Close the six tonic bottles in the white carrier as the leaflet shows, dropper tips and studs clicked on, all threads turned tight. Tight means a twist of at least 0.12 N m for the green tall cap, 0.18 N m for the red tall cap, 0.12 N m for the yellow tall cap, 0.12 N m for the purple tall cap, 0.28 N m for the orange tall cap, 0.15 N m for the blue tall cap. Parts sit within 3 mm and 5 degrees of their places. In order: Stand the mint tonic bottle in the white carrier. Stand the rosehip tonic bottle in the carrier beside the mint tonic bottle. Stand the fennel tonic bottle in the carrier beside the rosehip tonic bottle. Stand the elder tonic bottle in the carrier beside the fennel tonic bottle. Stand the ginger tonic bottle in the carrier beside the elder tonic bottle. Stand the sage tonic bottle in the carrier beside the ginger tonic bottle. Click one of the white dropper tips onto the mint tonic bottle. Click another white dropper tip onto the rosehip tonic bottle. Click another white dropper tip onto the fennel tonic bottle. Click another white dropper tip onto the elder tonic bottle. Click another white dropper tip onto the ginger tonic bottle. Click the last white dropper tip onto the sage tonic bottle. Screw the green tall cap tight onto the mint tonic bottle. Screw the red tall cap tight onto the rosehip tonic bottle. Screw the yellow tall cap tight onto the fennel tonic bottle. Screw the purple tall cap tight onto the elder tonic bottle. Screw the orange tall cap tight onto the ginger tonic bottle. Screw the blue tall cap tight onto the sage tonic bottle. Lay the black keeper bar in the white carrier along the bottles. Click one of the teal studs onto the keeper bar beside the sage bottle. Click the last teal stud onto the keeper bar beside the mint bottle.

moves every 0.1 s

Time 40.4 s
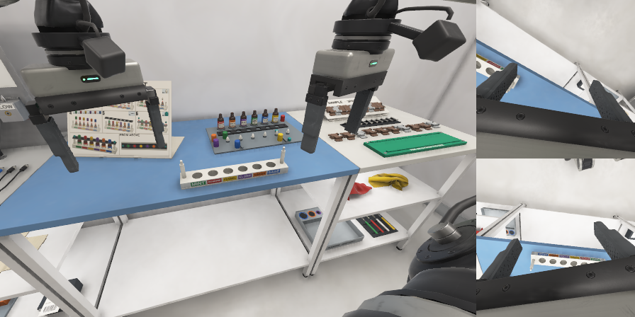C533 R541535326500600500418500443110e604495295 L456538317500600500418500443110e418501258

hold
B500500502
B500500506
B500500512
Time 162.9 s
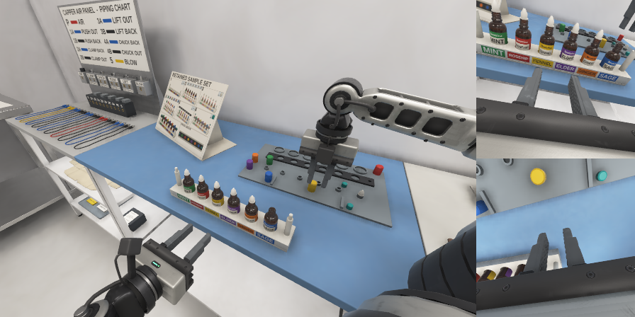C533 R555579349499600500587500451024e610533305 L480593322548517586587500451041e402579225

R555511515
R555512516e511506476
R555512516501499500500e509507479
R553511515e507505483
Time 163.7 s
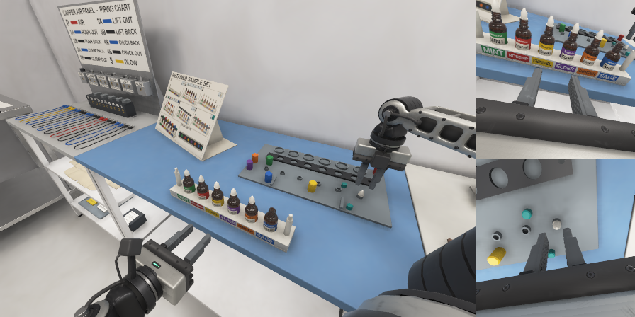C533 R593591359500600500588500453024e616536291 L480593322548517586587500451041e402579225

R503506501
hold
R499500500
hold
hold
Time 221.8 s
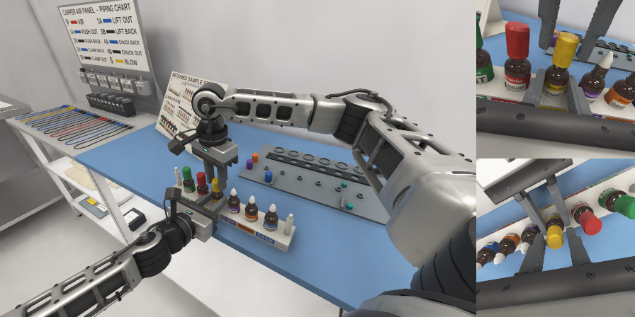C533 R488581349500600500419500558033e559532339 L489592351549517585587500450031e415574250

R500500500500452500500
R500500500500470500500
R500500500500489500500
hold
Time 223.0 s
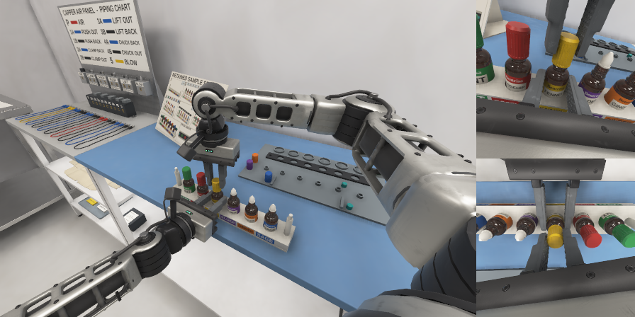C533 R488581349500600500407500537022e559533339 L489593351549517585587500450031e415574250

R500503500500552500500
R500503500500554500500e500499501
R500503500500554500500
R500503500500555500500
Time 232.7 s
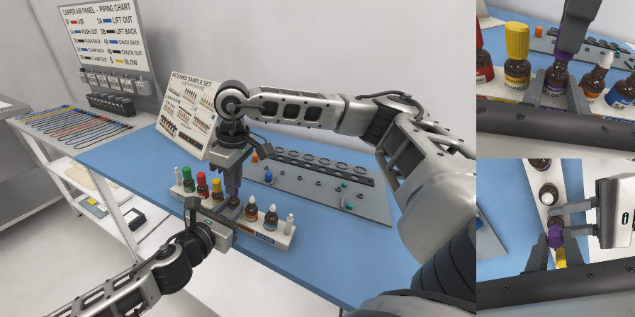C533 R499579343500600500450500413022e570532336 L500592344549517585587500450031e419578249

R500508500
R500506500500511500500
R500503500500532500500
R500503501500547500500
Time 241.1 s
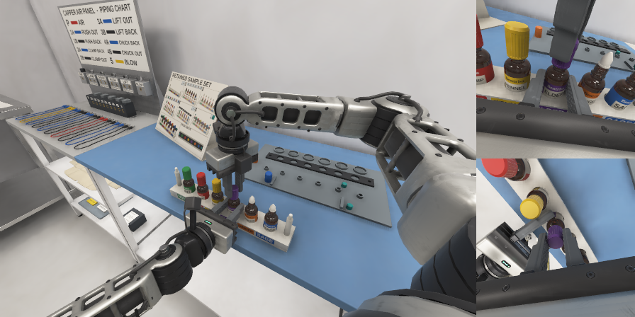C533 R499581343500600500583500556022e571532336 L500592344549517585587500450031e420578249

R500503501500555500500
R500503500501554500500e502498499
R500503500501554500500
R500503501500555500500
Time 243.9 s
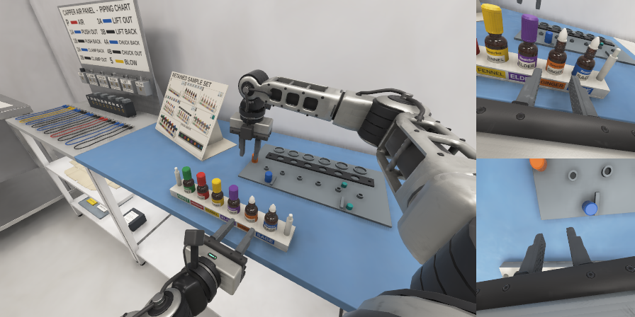C533 R511580384498599510595505470034e571532336 L504593326549517585587500450041e416584241

R514514552506468497500
R514514549506470497500
R513514545505473497500
R509516533504480497500
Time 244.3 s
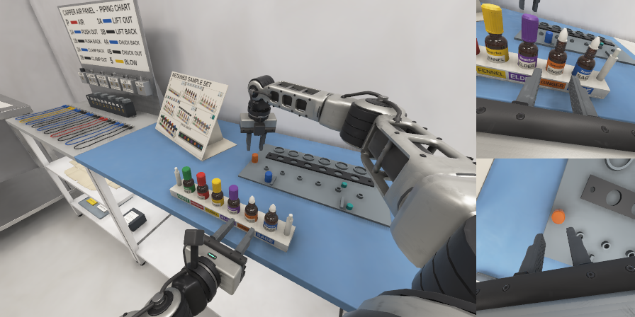C533 R517586404497599515599502512034e564534338 L504593326549517585587500450041e416583241

R505517520503487498500
R502512510
R500506504501498500500
hold
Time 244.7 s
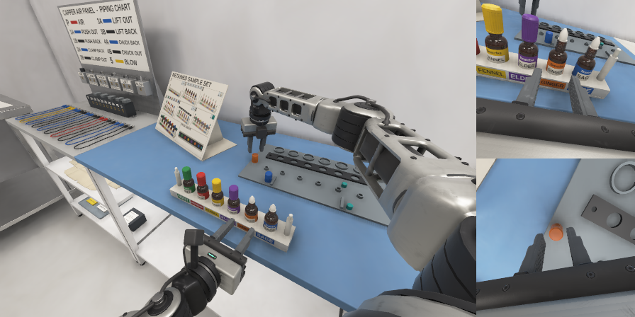C533 R518590408497599517598500520034e560536339 L504593326549517585587500450041e416583241

hold
hold
hold
R500507499
R501514499
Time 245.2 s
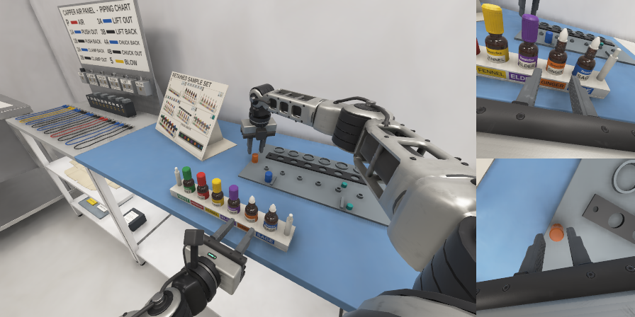C533 R518592407497598517598500520034e560536339 L504593326549517585587500450041e416583241

R501517500
R500515500
R499511500
R500505500
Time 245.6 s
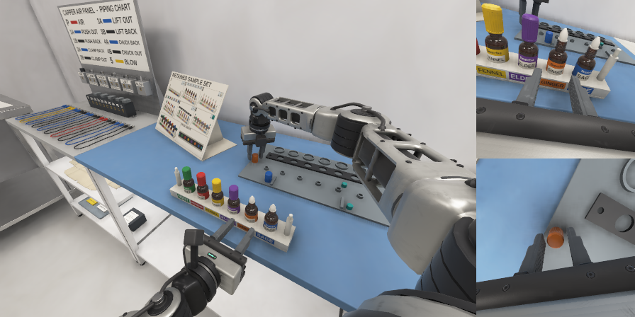C533 R518598408497598517598500520034e560539339 L504593326549517585587500450041e416583241

R500502500
hold
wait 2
R500500500500500500466
hold
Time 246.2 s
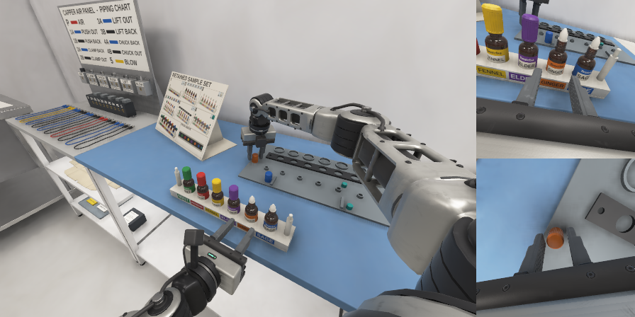C533 R518598408497598517598500520025e560539339 L504593326549517585587500450041e416583241

hold
hold
R500496500
R500488500
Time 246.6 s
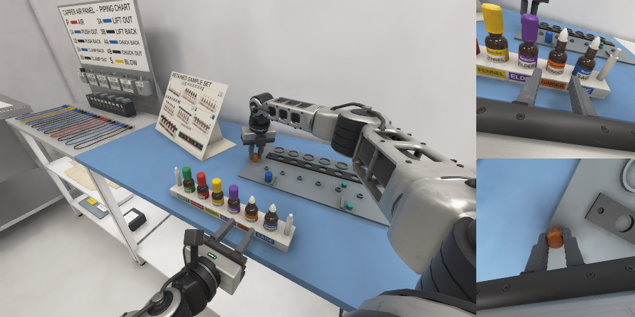C533 R518597407497598517598500520022e560539339 L504593326549517585587500450041e416583240

R500478497
R499469491500499500500e511483499
R498467477500498500500e522484496
R497473460499496500500e532491491
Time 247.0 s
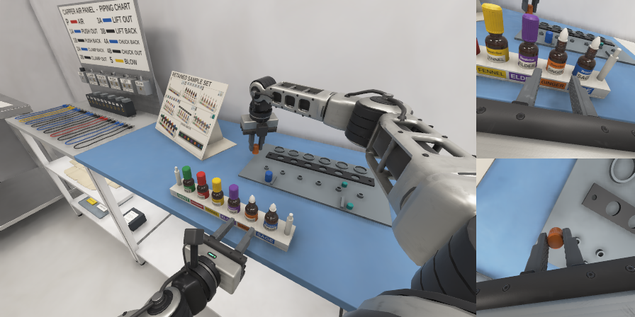C533 R517584400496598517597500522022e566533338 L504592326549517585586500450041e416583241

R496480448499494500500e535495488
R495484442499493500500e531495488
R494485440499494500500e527496488
R494485439499494500500e523495488
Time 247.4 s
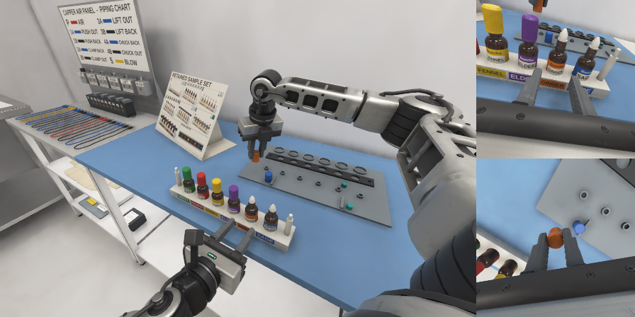C533 R515577375494598517595500531022e579531332 L504593326549517585586500450041e416584241

R494486439499493500500
R494487439499493500500
R494488440499494500500
R495492441499494499500
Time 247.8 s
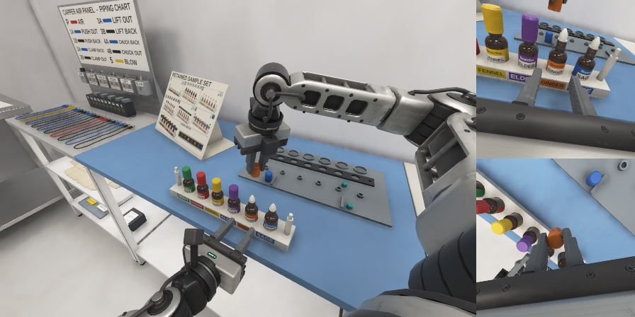C533 R512571349493598516591500541022e586529329 L504592326549517585586500450041e416583241

R495498448499494499500
R496505462499496500500
R498508476499497501500
R499507489
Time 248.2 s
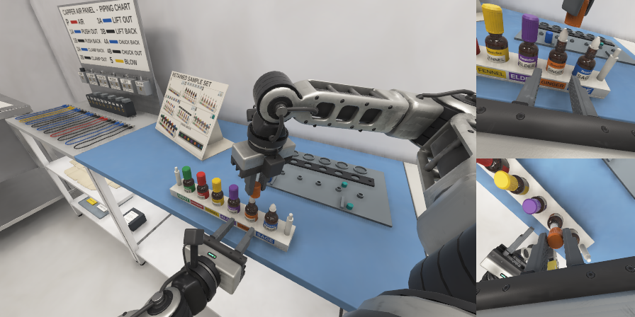C533 R511573335492598515589500546022e587529328 L504592326549517585587500450041e416583241

R499504497500500500500
hold
hold
hold
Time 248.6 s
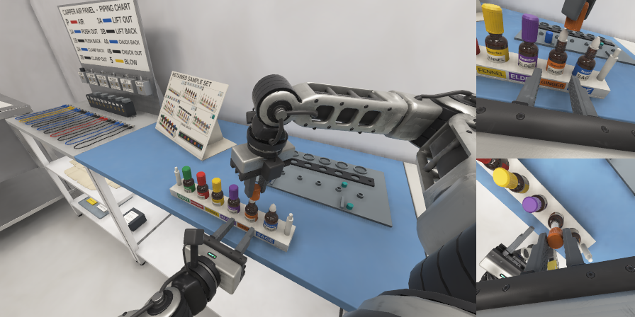C533 R511573334492598516589500546022e587530328 L504592326549517585587500450041e416583241

R498501504
R496503507
R497507506
R499511502
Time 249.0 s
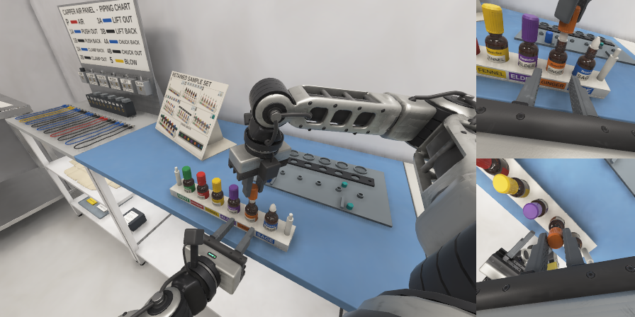C533 R510576337492599515589500546022e586530329 L504592326549517585587500450041e416583241

R500512500
R500511500
R500509500
R500507500
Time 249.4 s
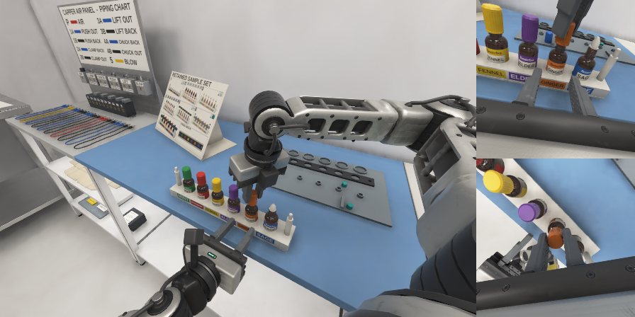C533 R510580336492598515589500546022e586532329 L504592326549517585587500450041e416583241

hold
hold
L500501500
hold
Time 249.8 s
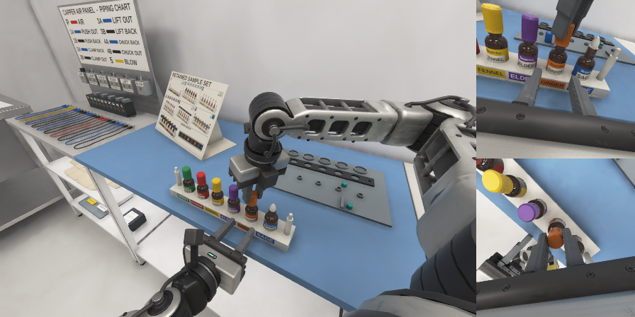C533 R510580337492598516589500546022e586532329 L504592326549517585587500450041e416583241

R500502500500500500512 L501500501
L505500508
R500500500499498500500 L509500515
R500499500497489498500 L511499517
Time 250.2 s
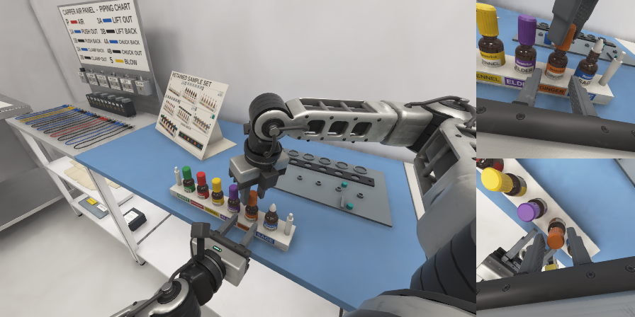C533 R510581336492599514587500549034e586532329 L507592330549517585587500450041e419583243

R500499500495478497500 L511499518
R499499499495465495500e497497502 L510500518
R500499499495455494500 L509500517
R500500500496450493500 L506500510
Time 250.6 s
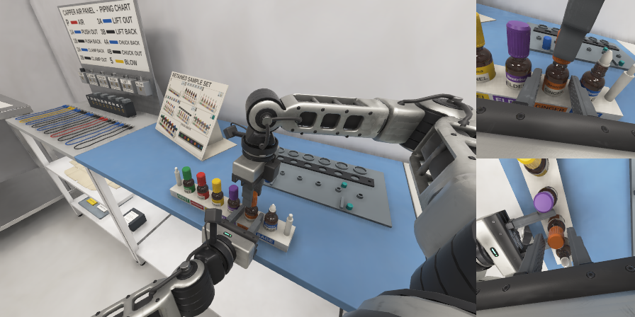C533 R510581336496600503548500588034e585531330 L511593338549517585586500450041e424582249

R501501500497449493500
R500500500499449496500
R500499500500449499500
R500500500500449500500e499498500
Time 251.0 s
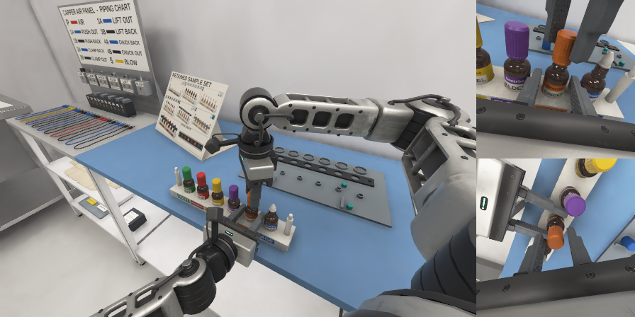C533 R510581336500600500473500596034e582532331 L511593338549517585587500450041e425582250

R500500500500449500500
R500500500500449500500
R500500500500449500500
R500500500500449500500
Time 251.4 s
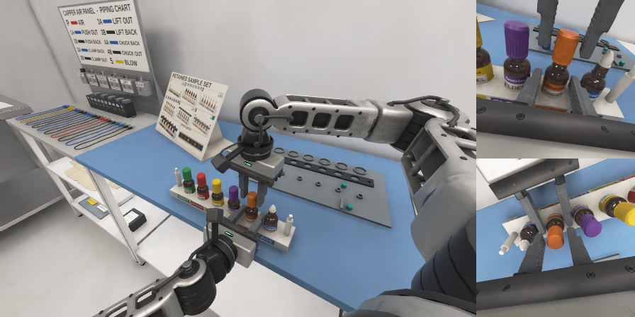C533 R510581336500600500414500551034e582533331 L511593338549517585587500450041e425582249

R500500500500449500500
R500500500500449500500e500497500 Le500501500
R500500500500449500500
R500500500500449500500
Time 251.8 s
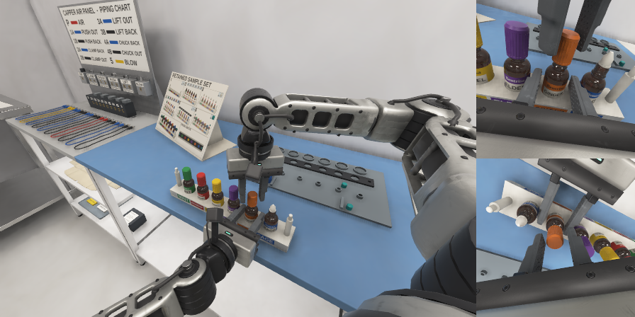C533 R510581336500600500403500477034e582532331 L511593338549517585587500450041e425582249

R500500500500449500500
R500500500500449500500
R500500500500452500500
R500500500500470500500
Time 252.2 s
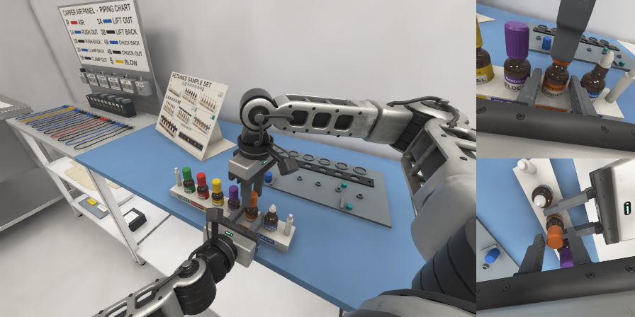C533 R510581336500600500441500419034e582533331 L511593338549517585587500450041e425582249

hold
hold
hold
R500500500500500500466 L500500500500500500460
L500500500500500500460
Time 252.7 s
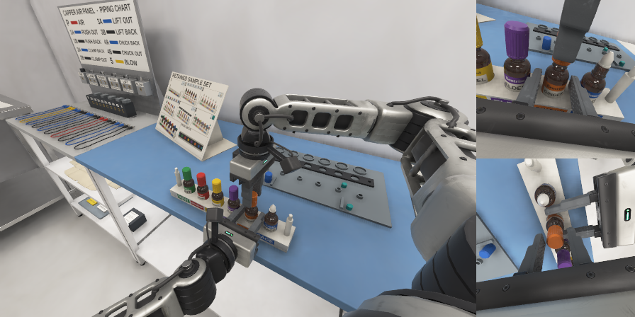C533 R510581336500600500444500417032e582533331 L511593338549517585587500450036e425582249

L500500500500500500464
hold
R500501500500512500500
R500503500500534500500e500497500 Le500501500
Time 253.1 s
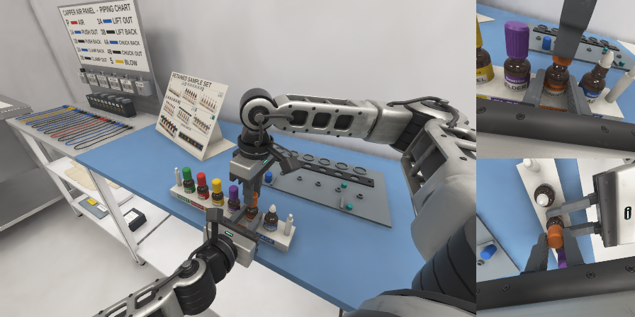C533 R510581336500600500439500421022e582533331 L511593338549517585587500450031e425582249

R500503500500550500500
R500503500500555500500
R500503500500555500500
R500503499500555500500
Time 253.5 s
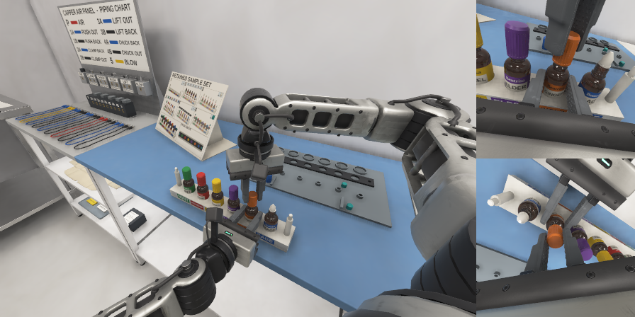C533 R510581336500600500401500487022e582532331 L511593338549517585587500450031e425582249

R500503499500555500500
R500503499499555500500e500498500 Le500499502
R500503499499555500500
R499503499499555500500
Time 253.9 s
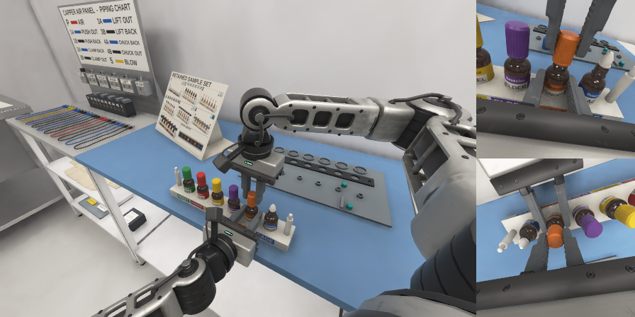C533 R510581336500600500423500563022e582532331 L511593338549517585587500450031e425582249

R499503499500555500500
R499503499500555500500
R499503500499555501500e500498499
R499503500499555501500
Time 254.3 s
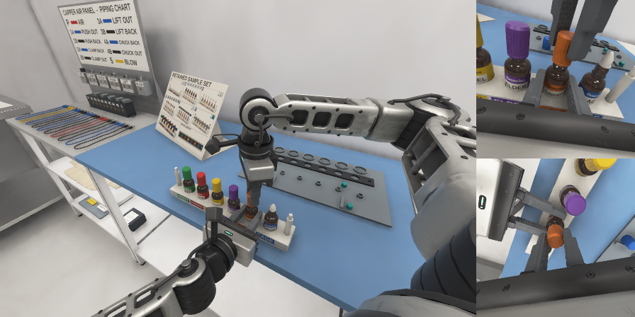C533 R510581336500600500494500600022e582532331 L511593338549517585587499450031e425582249

R499503500500556501500
R498503500500556501500
R498503500500555501500
R498503501500555501500
